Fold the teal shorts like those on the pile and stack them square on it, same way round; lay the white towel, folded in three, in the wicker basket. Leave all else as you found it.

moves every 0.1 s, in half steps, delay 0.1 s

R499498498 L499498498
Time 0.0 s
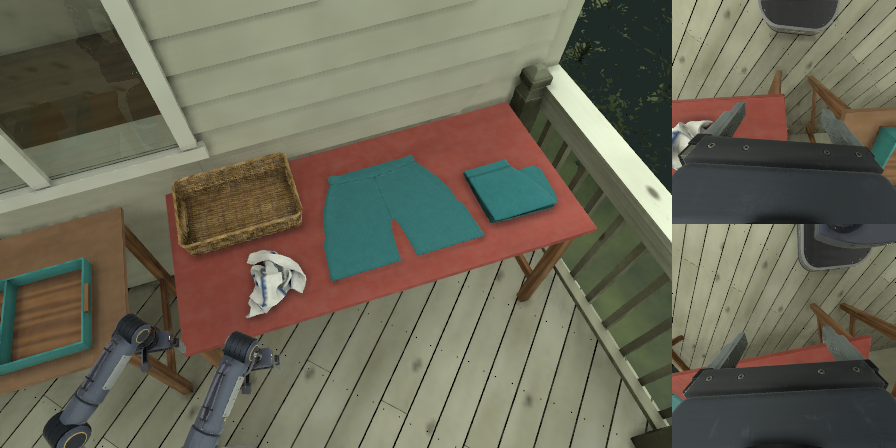C558 R418845335500600500401500486110e388809266 L337857352500600500401500486110e296820289

R499496498 L499496498
R498490496e500492500 L499490498e500492500
R498482496e499482498 L498482496e499482498
R498472496e497472499 L498472496e499470498
R499464498e500464500 L499464498e500464500
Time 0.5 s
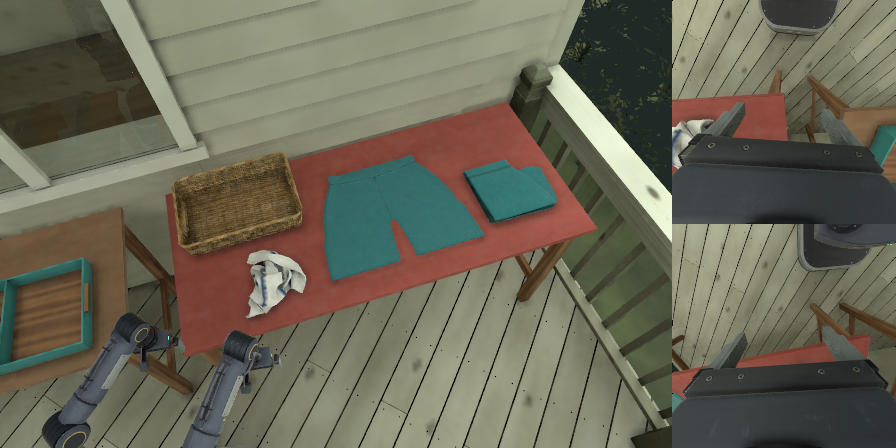C558 R418842334500600500401500486110e389808266 L337854352500600500401500486110e296819289

R499456498e500456500 L499456498e501458502
R499450498e503456501 L499450498e501456502
R498442496e504454503 L499442498e502456504
R498442496e504454503 L499444498e502456504
R499448498e503454501 L498448496e501456502
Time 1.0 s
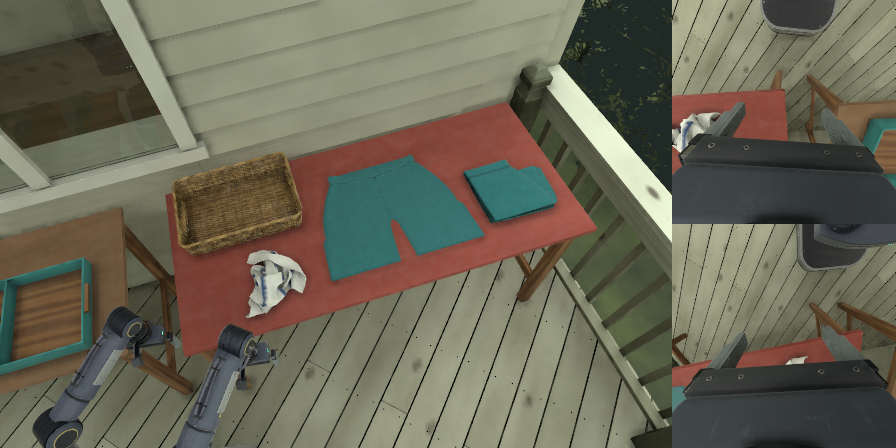C558 R418829334500600500401500486110e389795266 L337841352500600500401500486110e297806289

R499452498e501456502 L498454496e500456500
R499456498e500456500 L499456498e500456500
R498456496e500456500 L499456498e500456500
R498456496e500456500 L499454498e500456500
R498452496e500456500 L498452496e500456500
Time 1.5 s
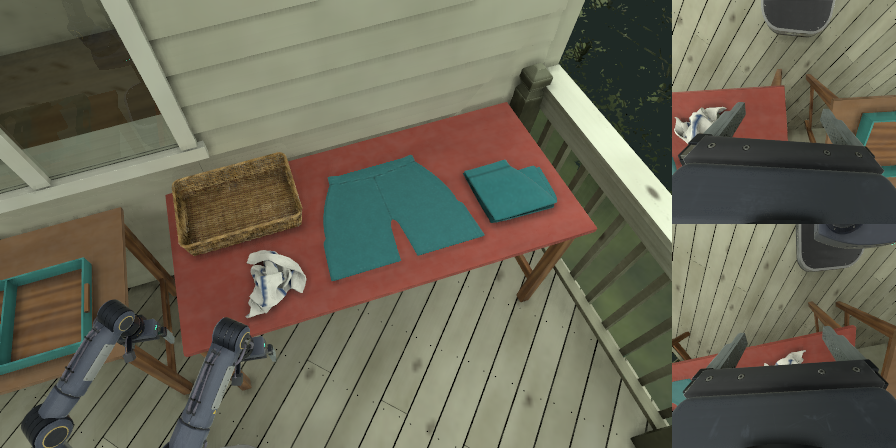C558 R418818334500600500401500486110e389786266 L337830352500600500401500486110e297797289

R499454498e500456500 L498456496e500456500
R499458498e500456500 L499458498e500456500
R499454498e500454500 L499454498e500454500
R496450497e500454500 L499452498e501454502
R496452497e500454500 L496452497e500454500
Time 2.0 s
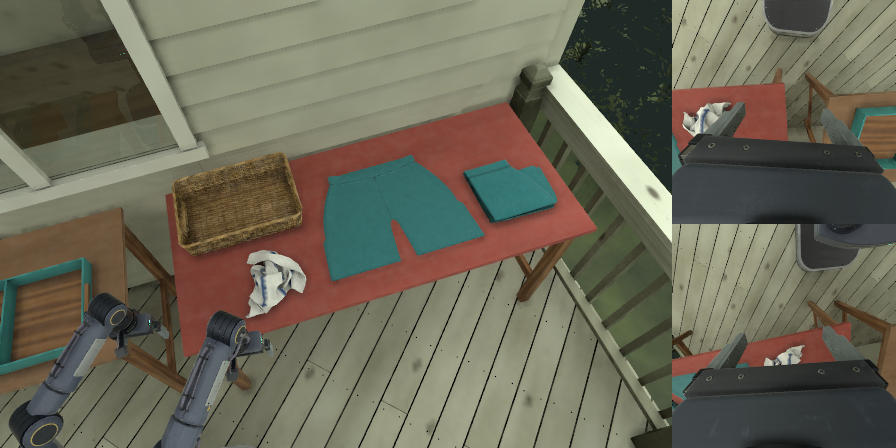C558 R418806335500600500401500486110e389772266 L337818352500600500401500486110e297783289

R498454496e500456500 L496454497e500456500
R498456496e500456500 L498456496e500456500
R499454498e500456500 L501454497e501456502
R499452498e500454500 L499452498e501454502
R499452498e500454500 L499452498e500454500
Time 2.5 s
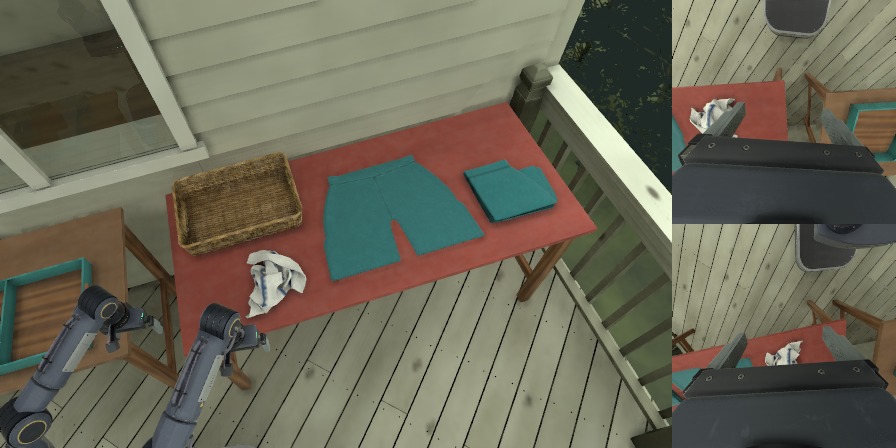C558 R418794335500600500401500486110e389761266 L337806352500600500401500486110e297772289

R498452496e502454499 L498452496e500454500
R498454496e500456500 L498454496e498454501
R498454496e500454500 L498454496e498454501
R498454496e500456500 L497456499e500456500
R498452496e500456500 L497454499e500456500
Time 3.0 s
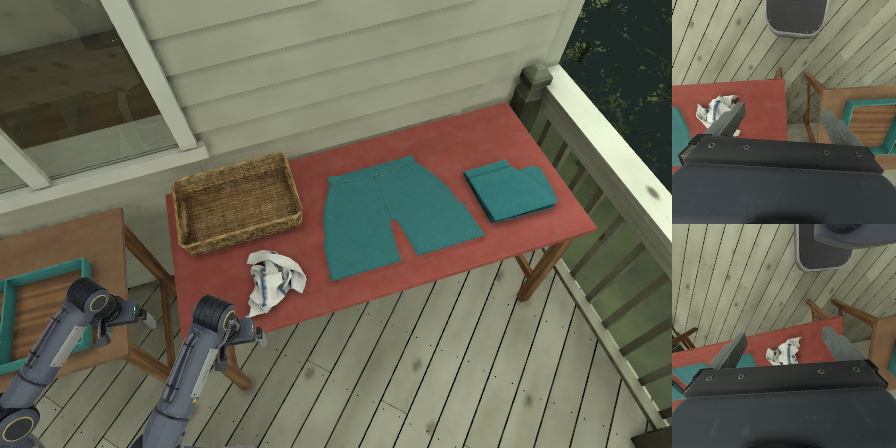C558 R418784335500600500401500486110e389751266 L337796352500600500401500486110e297762289

R498454496e500456500 L498454496e500456500
R498456496e500456500 L498456496e500456500
R498460496e497456499 L498460496e497454499
R498470496e496458497 L498470496e496456497
R499476498e497468499 L498476496e497468499
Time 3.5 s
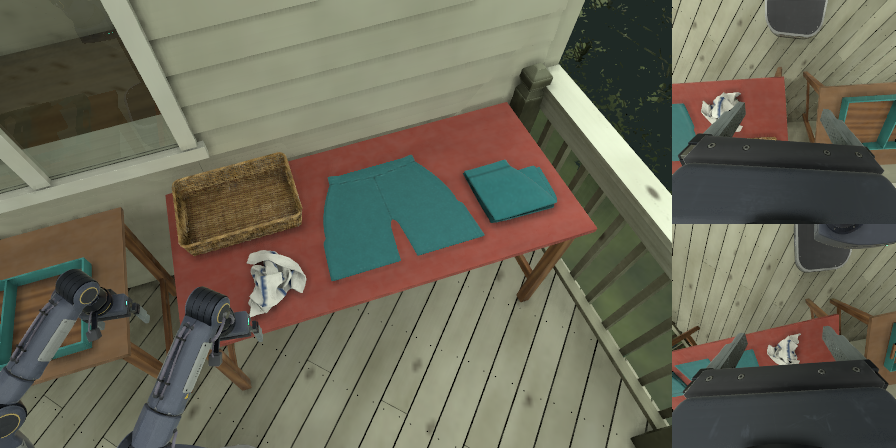C558 R418772335500600500401500486110e389737266 L337785352500600500401500486110e296749289

R498486496e500484500 L499486498e500484500
Le501498502
hold
R498498496
hold
hold
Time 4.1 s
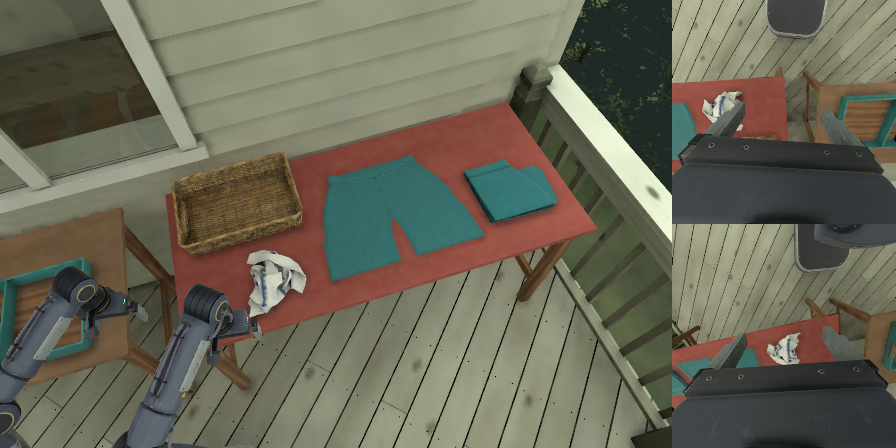C558 R418771335500600500401500486110e388736266 L337783352500600500401500486110e296747289

L498498496
B501496501
B502492502
B502487503
B503483504
B504478506
B505474507
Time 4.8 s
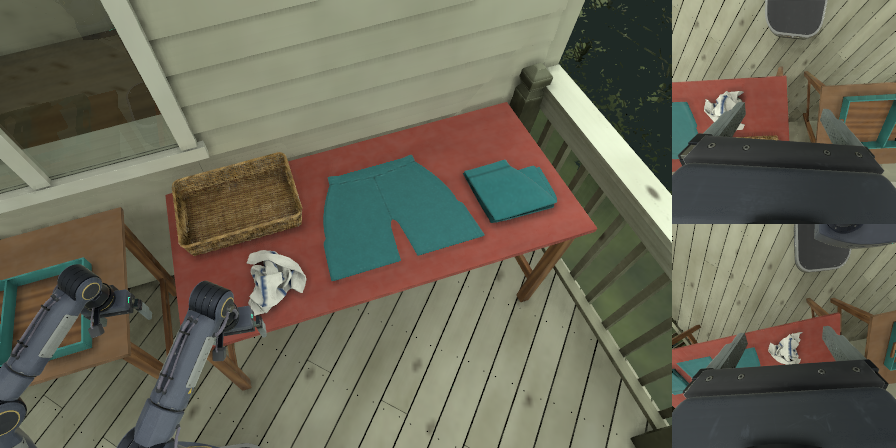C558 R422771337500600500401500485110e393736268 L340783354500600500401500485110e300747290

B506469508
B507465509
B508460510
B509456511
B510453512
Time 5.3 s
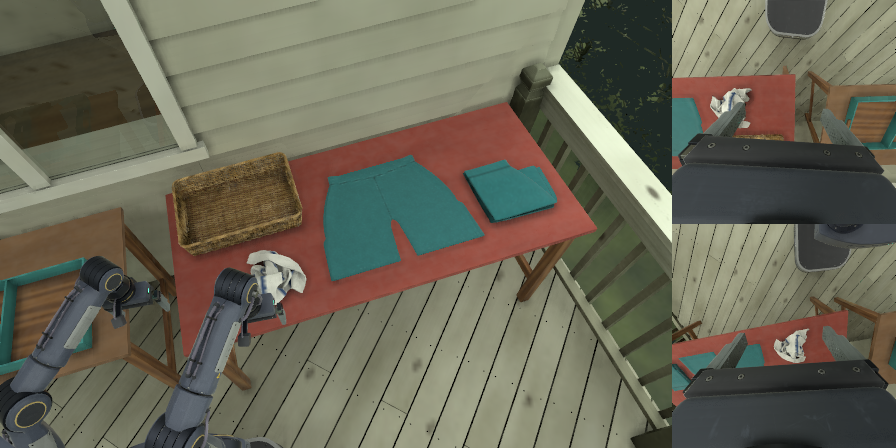C558 R436771346500600500402500482110e412736277 L354783360500600500402500482110e319747296

B510448513
B511445514
B511443515
B512439516
B513436516
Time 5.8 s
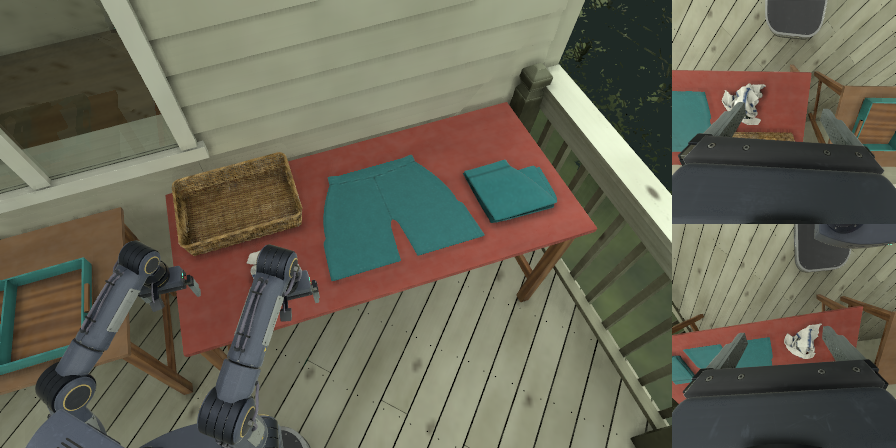C558 R455771358500600500403500477110e431736288 L372783369500600500403500477110e338747303

B514434517
B514431518
B514429518
B515426519
B515426519
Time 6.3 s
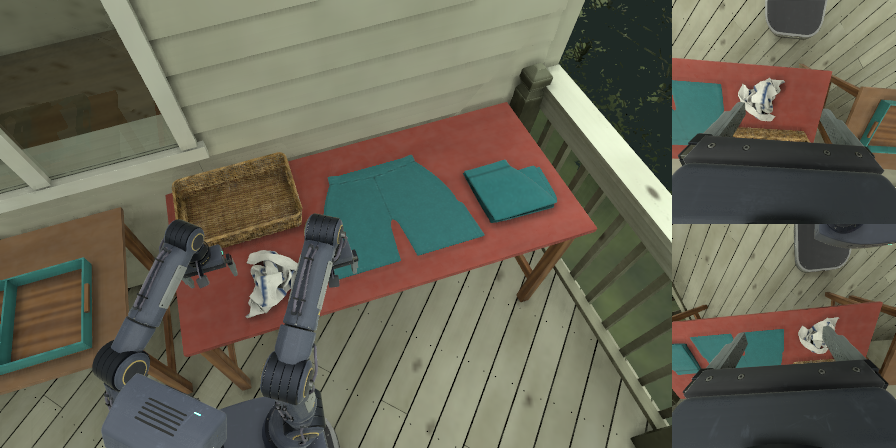C558 R480771378500600500404500471110e461736306 L397783383500600500404500471110e367747315

B516424520
B516422520
B517421520
B516422520
B517420521
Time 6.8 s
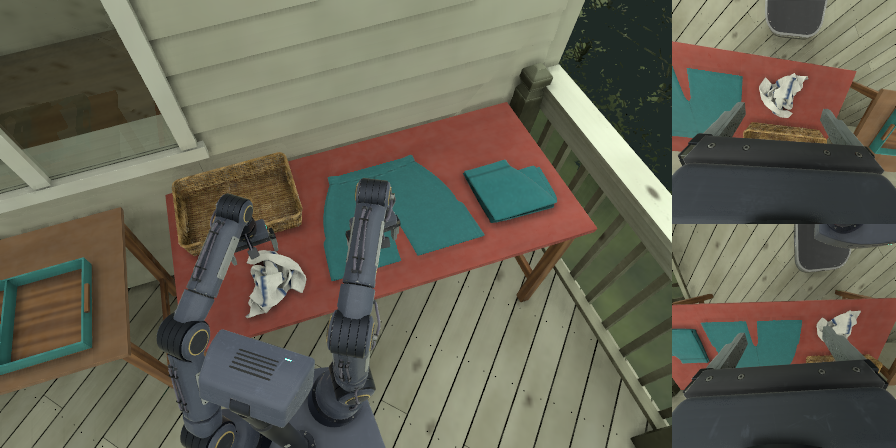C558 R508771402500600500406500465110e493736328 L424783401500600499406500465110e398747331

B516420521
B516420520
B516421520
B516423520
B516424520
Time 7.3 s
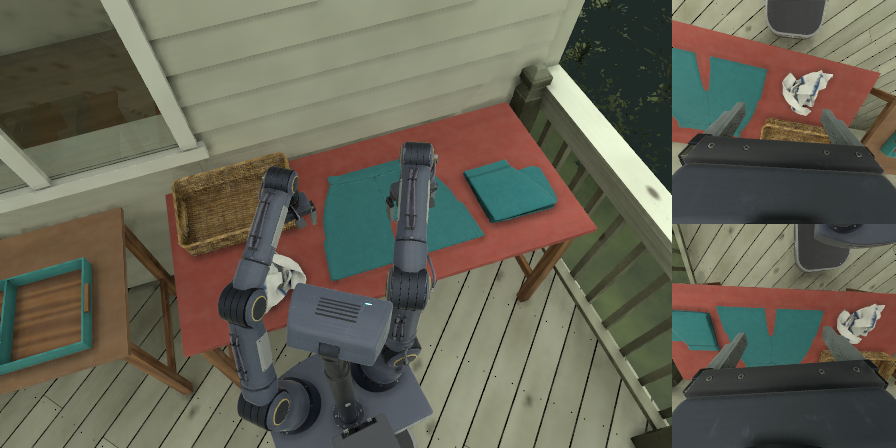C558 R537771431500600500409500457110e531736359 L454783424500600500409500458110e436747353

B516424519
B515427518
B514429518
B514432518
B514433518
